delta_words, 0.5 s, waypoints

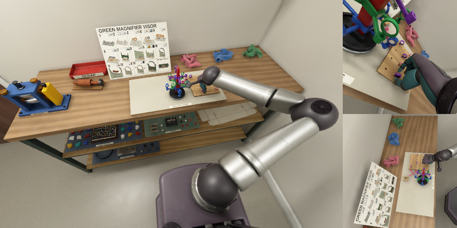R 191 597 598, 27 96 6, -20 0 98, 11, tips 15 28 124, 15 65 125, 7 44 74, -10 41 66, -21 39 59. Base. Camera 642, 0 82 57, 100 0 0

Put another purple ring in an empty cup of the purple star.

R right 0 close 9t500506500i501493500m500500500r500500500l500500500 B500500500
